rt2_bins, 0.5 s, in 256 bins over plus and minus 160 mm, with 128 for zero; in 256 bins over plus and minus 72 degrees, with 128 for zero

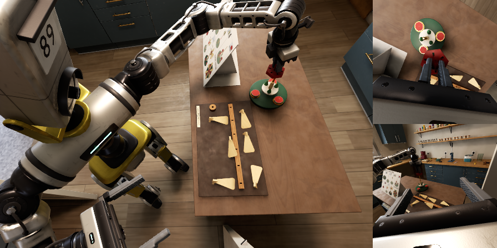R 332 -23 412, 32 94 -7, 94 -31 15, 110. L 346 588 249, 10 12 -99, 78 -62 0, 15. Base. Camera 440 45 793, -37 27 -89, 78 61 -14

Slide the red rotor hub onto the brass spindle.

0 128 128 128 128 128 128 0 128 164 127 128 128 128 233 128 128 128
